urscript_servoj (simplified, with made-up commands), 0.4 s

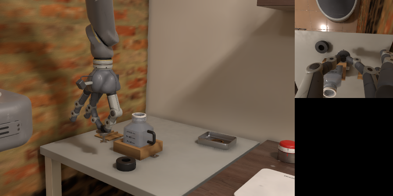R joints 5 37 26 113 -38 43 -62, 537 140 115, 0 -1 -100, 0 100 -1, 13, tips 0 -21 175, 30 111 168, 0 16 177, -30 111 168. Torso joints 913. Base. Camera -159 -594 420, 76 61 -21, 63 -78 3
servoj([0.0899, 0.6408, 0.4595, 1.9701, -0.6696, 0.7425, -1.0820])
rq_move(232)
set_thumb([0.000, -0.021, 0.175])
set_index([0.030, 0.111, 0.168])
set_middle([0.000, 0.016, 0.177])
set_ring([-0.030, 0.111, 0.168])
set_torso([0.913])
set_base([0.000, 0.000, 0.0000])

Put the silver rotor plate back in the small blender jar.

servoj([0.1669, 0.5373, 0.5281, 1.8584, -0.6269, 0.9869, -1.2881])
rq_move(254)
set_thumb([0.000, -0.014, 0.172])
set_index([0.030, 0.098, 0.176])
set_middle([0.000, 0.004, 0.173])
set_ring([-0.030, 0.098, 0.176])
set_base([0.000, 0.000, 0.0001])
